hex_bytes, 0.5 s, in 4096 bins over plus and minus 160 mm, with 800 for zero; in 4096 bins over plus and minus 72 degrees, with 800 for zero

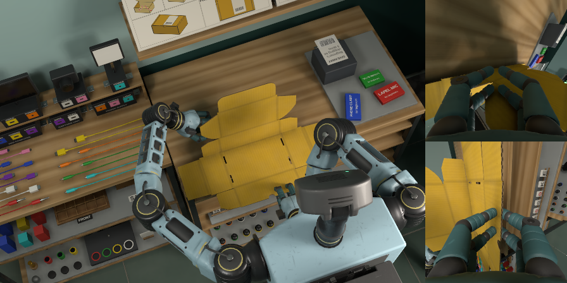R 98 1680 703, -25 48 84, 14 88 -46, 0, tips 19 -5 129, 19 9 131, -19 7 131, -19 -6 130. L -128 1571 879, 66 73 18, 61 -66 44, 6, tips 19 11 131, 19 -11 131, -19 -11 131, -19 11 131. Base. Camera 2504, -7 88 47, 100 8 0

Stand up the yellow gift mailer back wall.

800800800800800800FFF8008008008008008008007F97F18007F480C6D68949F28897D58E2F258008008008008008008008008008007FC80E800800800
